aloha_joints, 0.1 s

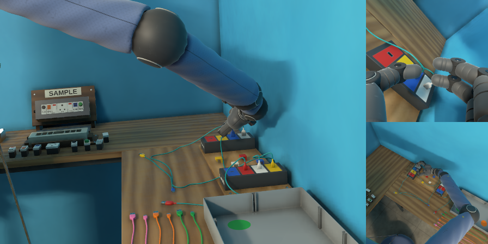R joints 68 28 -100 70 -10 36 106, 898 88 122, 5 94 -35, 77 19 62, 16, tips 0 -20 159, 15 18 160, -15 18 160. Torso joints 862. Base. Camera 339 -1481 537, 23 94 -24, 97 -25 -6
[1.181, 0.486, -1.749, 1.218, -0.172, 0.627, 1.856, 0.11, 0.000, -0.020, 0.159, 0.015, 0.018, 0.160, -0.015, 0.018, 0.160, 0.862, 0.000, 0.000, 0.000]

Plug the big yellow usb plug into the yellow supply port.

[1.271, 0.513, -1.781, 1.345, -0.275, 0.502, 1.620, 0.10, 0.000, -0.020, 0.159, 0.015, 0.019, 0.160, -0.015, 0.019, 0.160, 0.862, 0.000, 0.000, 0.000]
